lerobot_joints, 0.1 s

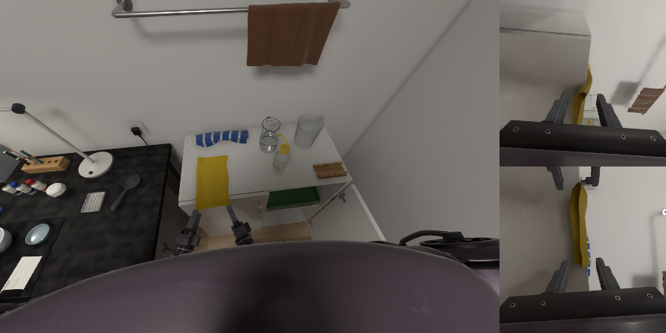R joints 9 5 -106 52 84 -1 -45, 356 50 340, 94 34 4, -4 0 100, 43. L joints -6 38 -77 73 73 24 -38, 353 190 342, 95 -31 4, -4 0 100, 45. Torso joints 791. Base. Camera 121 -6 1040, 54 -6 -84, -11 -99 0
{"right_j1.pos": 9.4, "right_j2.pos": 5.3, "right_j3.pos": -106.1, "right_j4.pos": 51.8, "right_j5.pos": 83.6, "right_j6.pos": -0.6, "right_j7.pos": -44.5, "right_grip.pos": 39, "left_j1.pos": -6.3, "left_j2.pos": 38.1, "left_j3.pos": -76.8, "left_j4.pos": 73.3, "left_j5.pos": 73.4, "left_j6.pos": 23.6, "left_j7.pos": -38.2, "left_grip.pos": 41, "t1.pos": 791.0, "forward.pos": 0.0, "left.pos": 0.0, "turn_left.pos": 0.0}

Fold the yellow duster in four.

{"right_j1.pos": 8.9, "right_j2.pos": 4.2, "right_j3.pos": -103.1, "right_j4.pos": 50.4, "right_j5.pos": 82.0, "right_j6.pos": 1.3, "right_j7.pos": -44.9, "right_grip.pos": 39, "left_j1.pos": -6.3, "left_j2.pos": 37.1, "left_j3.pos": -74.6, "left_j4.pos": 72.9, "left_j5.pos": 71.4, "left_j6.pos": 24.5, "left_j7.pos": -38.9, "left_grip.pos": 41, "t1.pos": 790.8, "forward.pos": 0.1, "left.pos": 0.0, "turn_left.pos": 0.0}
